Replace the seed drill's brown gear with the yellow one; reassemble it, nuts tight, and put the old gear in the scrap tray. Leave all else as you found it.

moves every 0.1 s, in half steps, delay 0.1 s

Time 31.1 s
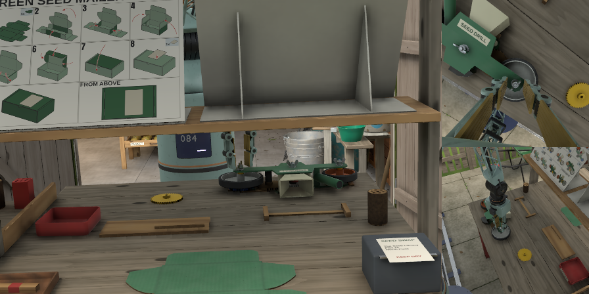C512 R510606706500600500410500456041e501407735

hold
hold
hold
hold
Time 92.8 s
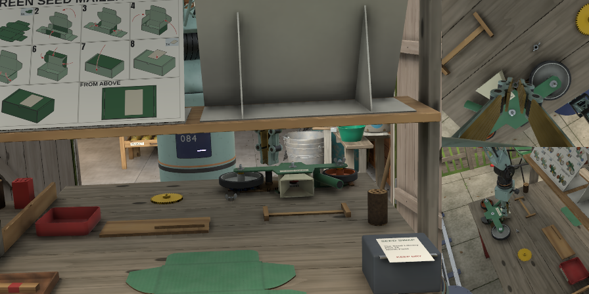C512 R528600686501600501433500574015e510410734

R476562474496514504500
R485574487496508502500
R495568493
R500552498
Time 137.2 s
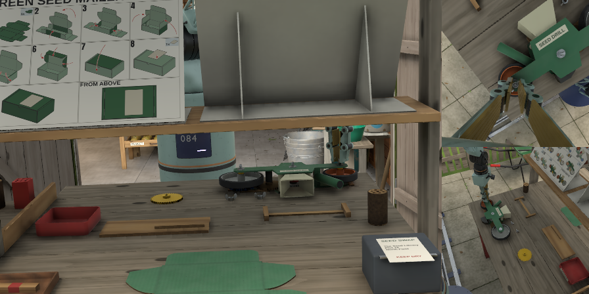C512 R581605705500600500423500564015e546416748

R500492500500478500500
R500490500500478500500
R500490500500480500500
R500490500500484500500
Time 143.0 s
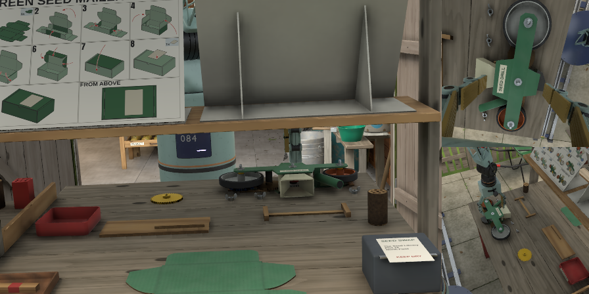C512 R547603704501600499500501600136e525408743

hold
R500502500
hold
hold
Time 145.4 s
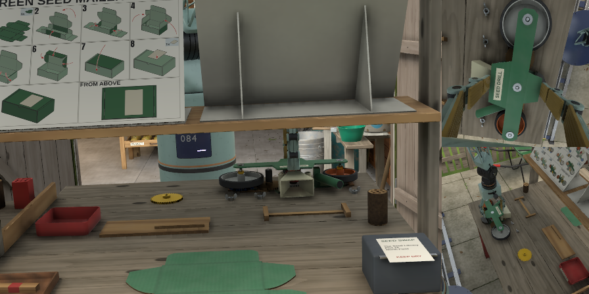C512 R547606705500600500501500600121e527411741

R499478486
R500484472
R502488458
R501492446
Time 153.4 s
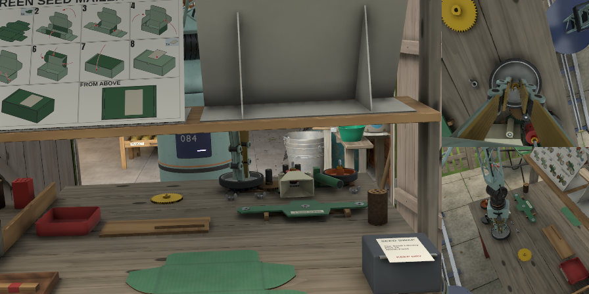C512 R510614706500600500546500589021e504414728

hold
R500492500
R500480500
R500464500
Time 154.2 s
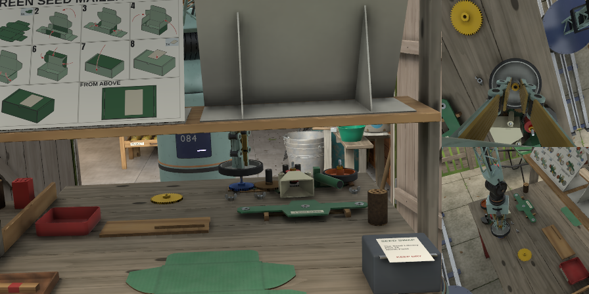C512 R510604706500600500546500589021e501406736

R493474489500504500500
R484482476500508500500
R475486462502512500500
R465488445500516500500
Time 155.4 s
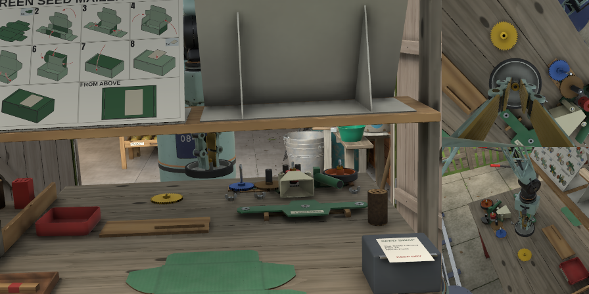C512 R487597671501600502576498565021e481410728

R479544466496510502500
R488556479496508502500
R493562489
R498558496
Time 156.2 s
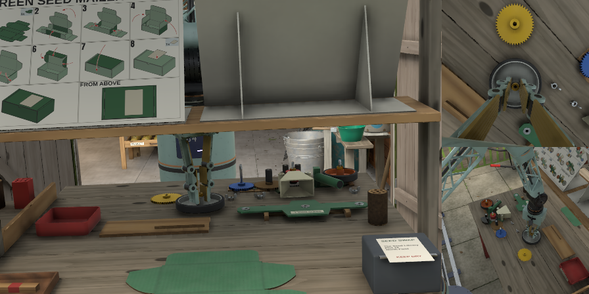C512 R482618663500600500582500558021e479427713

hold
R500502500
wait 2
R500502500500500500513
hold
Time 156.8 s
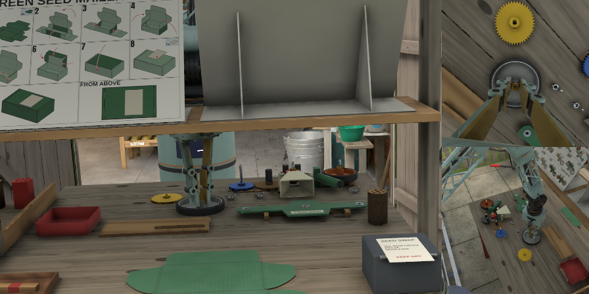C512 R482619663500600500582500558021e479427712

hold
hold
hold
hold
R500488500
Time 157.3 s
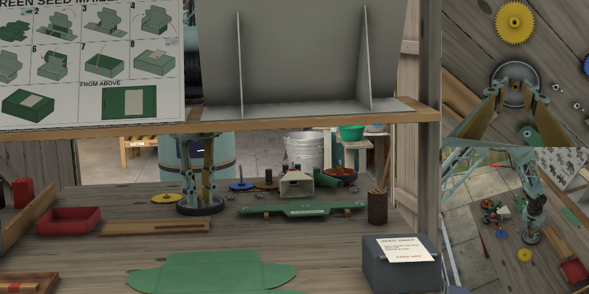C512 R482619663500600500582500558034e479428712

R500468500
R504446504
R507432507500502500500
R517434516502508500500
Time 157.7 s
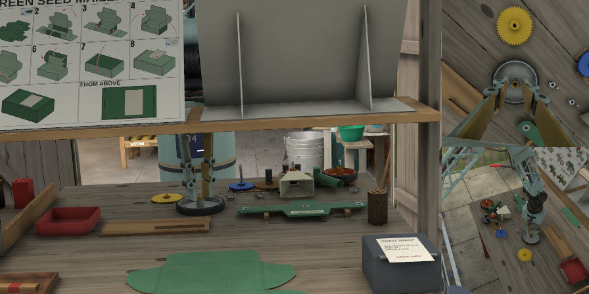C512 R482613663500600500582500558034e479423716

R532444529502512500500
R550462543502516500500
R565476558502522500500
R573490563502526500500
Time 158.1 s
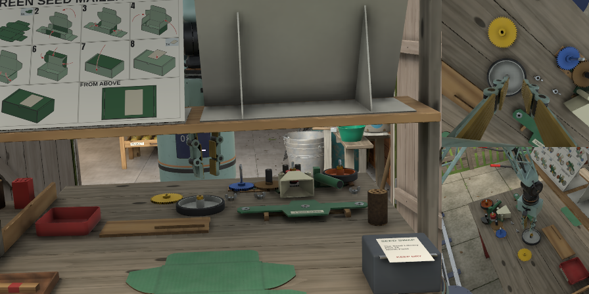C512 R489600669500600499586501550034e483412726

R576496567502528498500
R576500569502528498500
R574502567502526498500
R576502569502526498500
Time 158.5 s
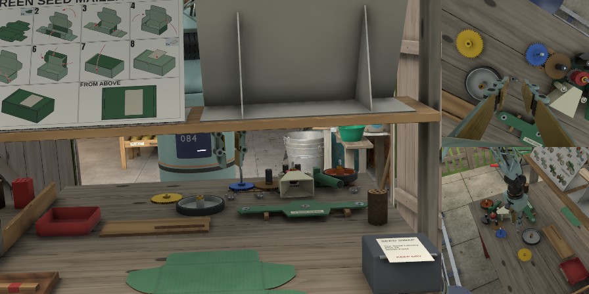C512 R507599686499600499596501529034e498406735

R574502569502526498500
R573504565502526496500
R567510560502526496500
R552518547504522496500
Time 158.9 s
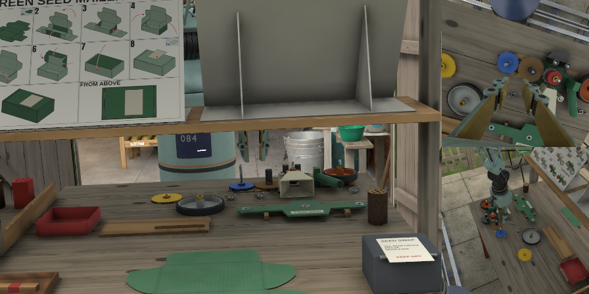C512 R522599699499600498599501511034e508405740

R534524527504514498500
R515520511502508498500
R505512507
hold
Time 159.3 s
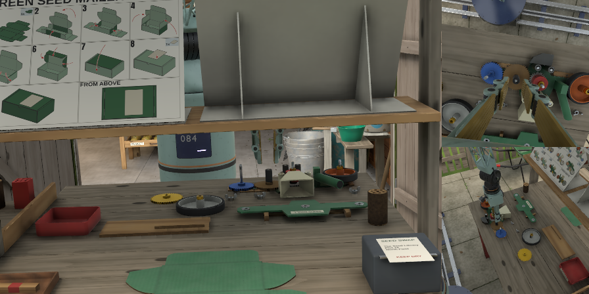C512 R530604706499600499600501499034e516407740

R500502500
hold
hold
R500518500
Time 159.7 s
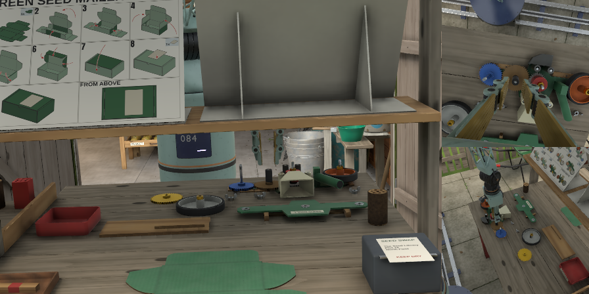C512 R530604706500600500600500499034e516407740

R500538500
R500544500
R500534502
R500518500
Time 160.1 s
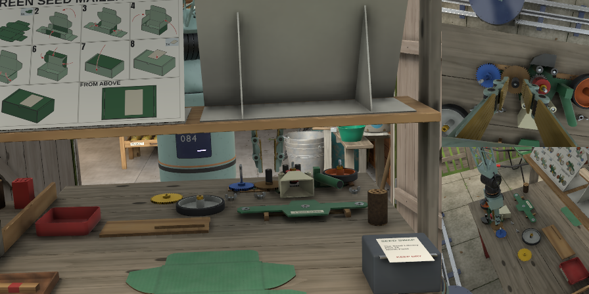C512 R530611706500600500600500499034e518412735

hold
R500500500
hold
R500500500500500500466
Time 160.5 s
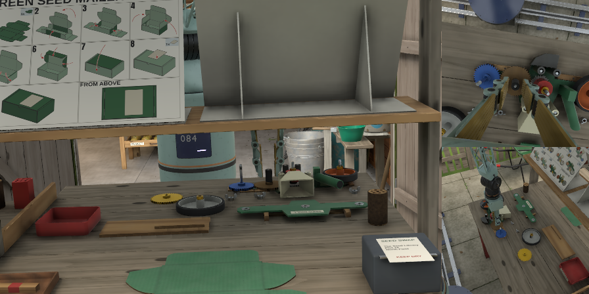C512 R530613706500600500600500499034e518414733

hold
R500500500
hold
hold
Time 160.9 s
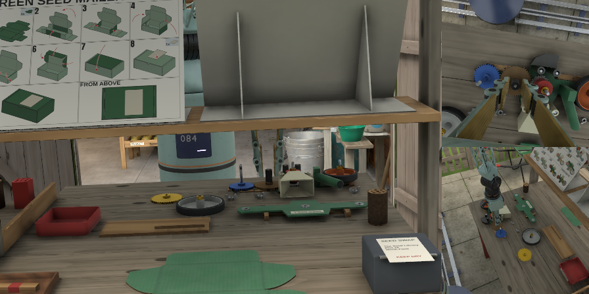C512 R530613706500600500600500499025e518414733

hold
R500498500
R500482500
R500462500
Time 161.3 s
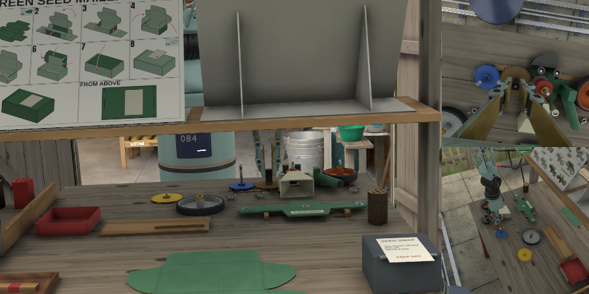C512 R530613706500600500600500499018e518414733

R500446500
R500442496
R497448486502500500500
R495460467
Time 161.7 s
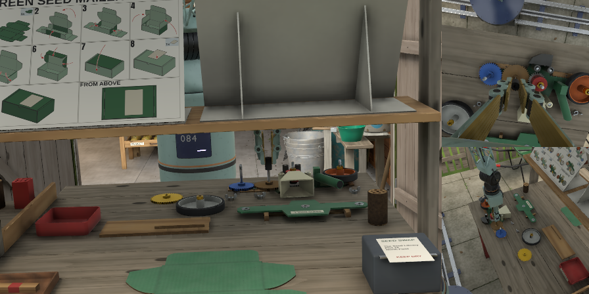C512 R530602706500600499600500499018e515406741

R493472441
R491480421
R488490409
R485500400
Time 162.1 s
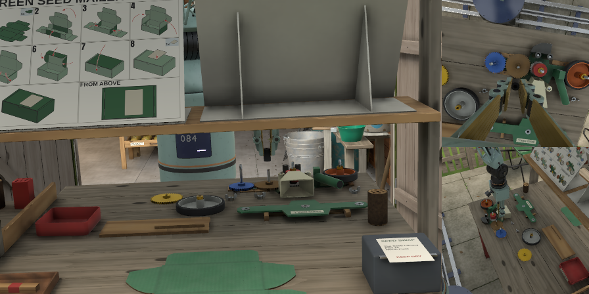C512 R528595692500600501600500499018e509405739

R487510402
R486520408
R490534427
R493548447
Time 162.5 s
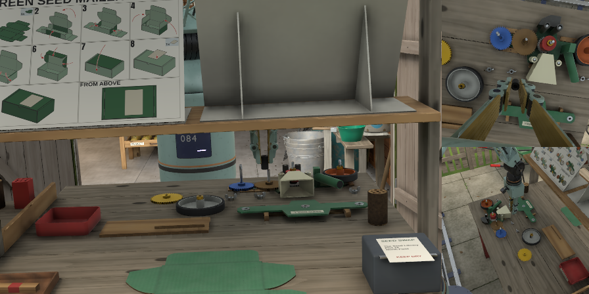C512 R526597673500600502600500499018e506412731

R495564467
R497572484
R501566494
R500550500
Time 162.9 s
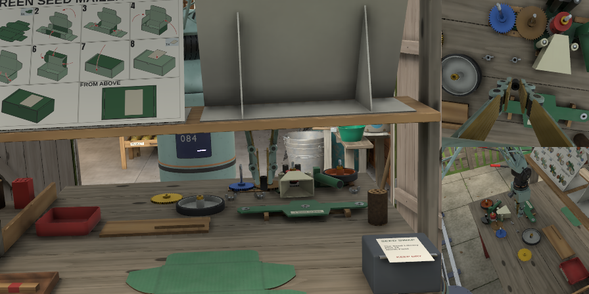C512 R524609665500600502600500499018e507423721

R500532504
R502520502
hold
R500504500
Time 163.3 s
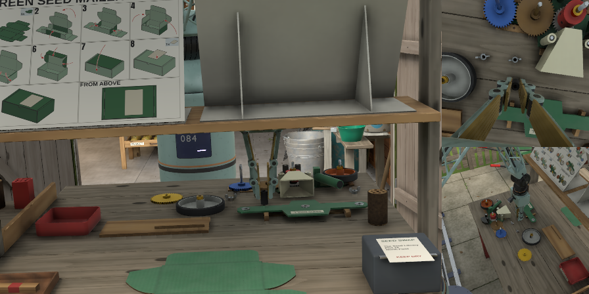C512 R524617665500600500600500499018e508428717

hold
hold
R500500500500500500516
hold
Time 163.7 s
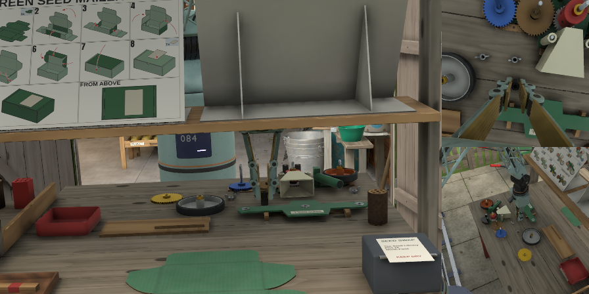C512 R524618665500600500600500499018e509428717

hold
hold
R500498500
R500480500
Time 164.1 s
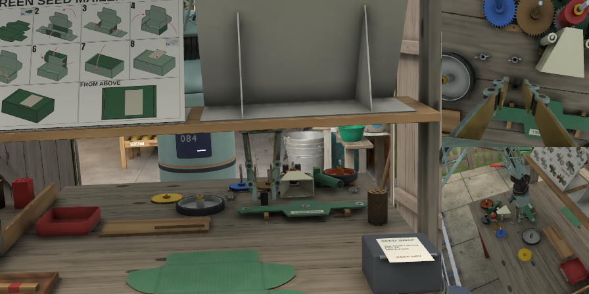C512 R524618665500600500600500499034e509428717

R500460502
R501440508
R502434518
R505442537
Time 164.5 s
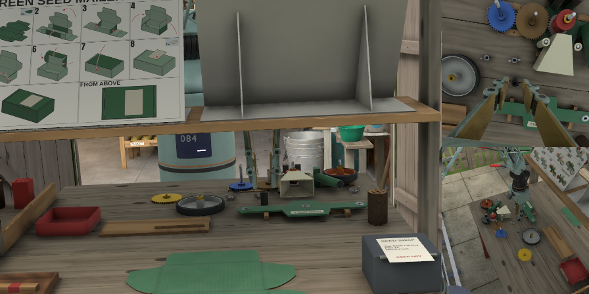C512 R524608666500600499600500499034e507422722

R509456557
R511474575
R512486589
R514496596
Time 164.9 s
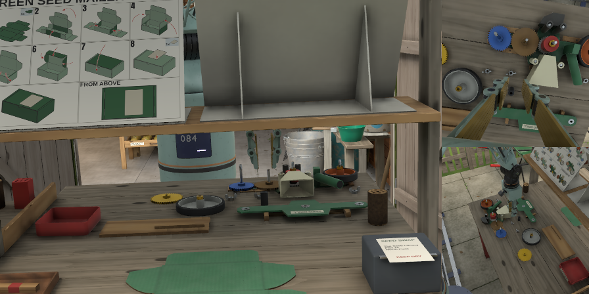C512 R526599680500600499600500499034e508412732

R513502598
R512510589
R509516577
R507522553
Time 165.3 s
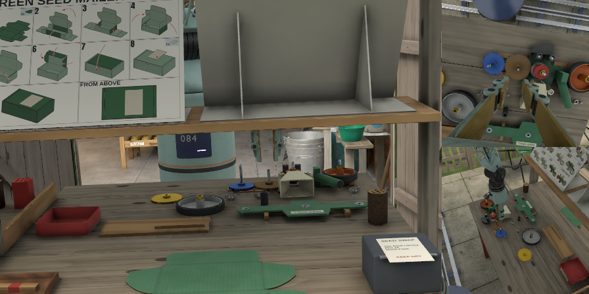C512 R529600700500600498600500499034e512406740

R504524528
R501518512
R500508504
hold
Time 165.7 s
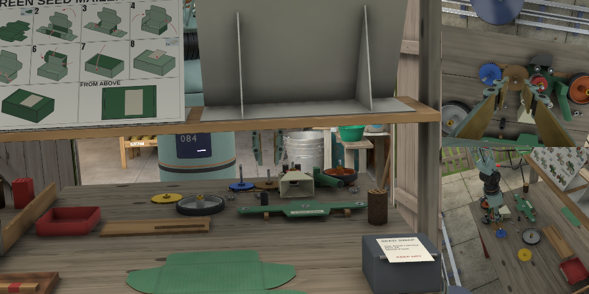C512 R530605706500600499600500499034e516407740

hold
R500518500
R500536500
R500550498
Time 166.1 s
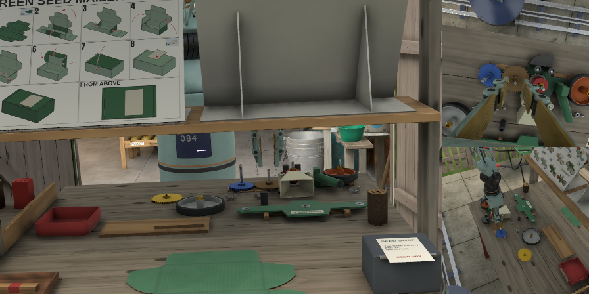C512 R530607706500600500600500499034e516409738

R500550500
R500544500
R500536500
R500520502
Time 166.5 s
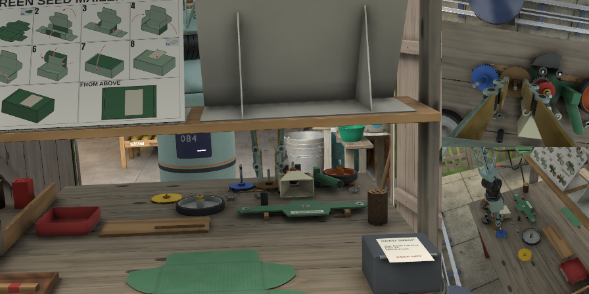C512 R530617706500600500600500499034e519417731

hold
hold
hold
R500500500500500500466
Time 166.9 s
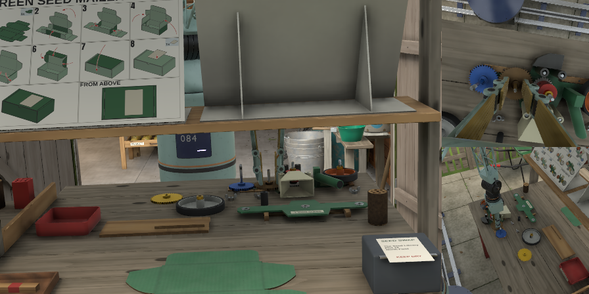C512 R530619706500600500600500499034e520419729

hold
hold
hold
hold
hold
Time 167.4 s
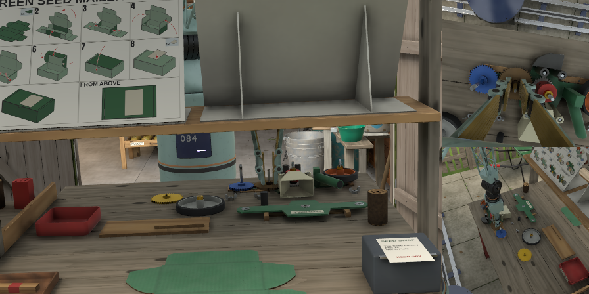C512 R530619706500600500600500499021e520419729

R500496500
R500480500
R500462500
R500446500
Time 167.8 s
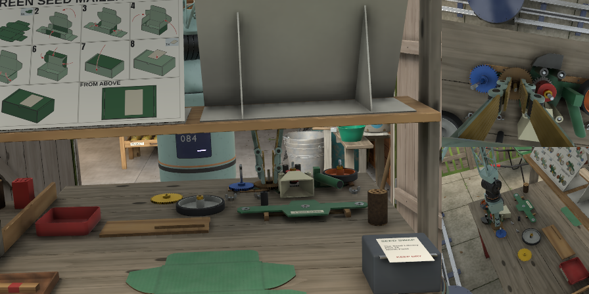C512 R530617706500600500600500499020e520418731

R498438498
R494440497
R487450493
R468462481
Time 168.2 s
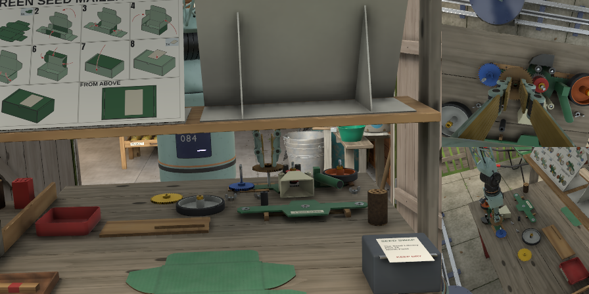C512 R530604706500600499600500499020e515407739

R448470469
R431482460
R418492453
R410498450
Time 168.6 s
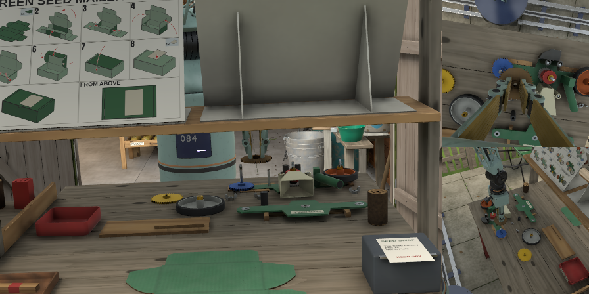C512 R519598700501600500600499499020e505403740

R410500448
R410500448
R408500450
R408500450
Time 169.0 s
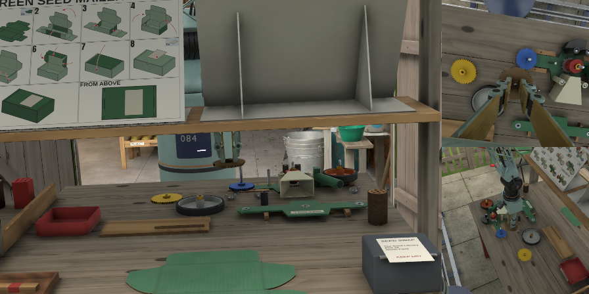C512 R500597689502600501600498499020e490405735

R408500448
R410502448
R410502448
R410500448
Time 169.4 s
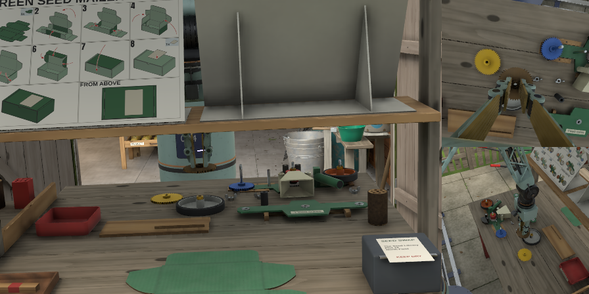C512 R480597678502600501600498499020e476407730

R410502448
R412510450
R420520455
R435532462
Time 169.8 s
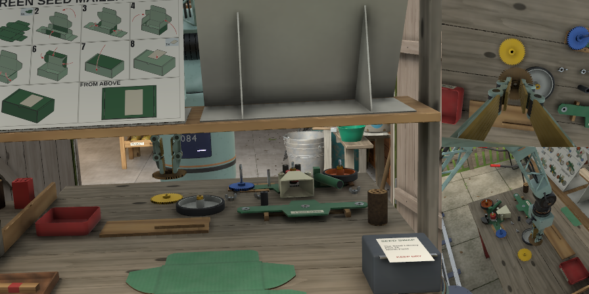C512 R460598666502600501600498499020e463412726

R454548474
R472564481
R485574491
R494566495
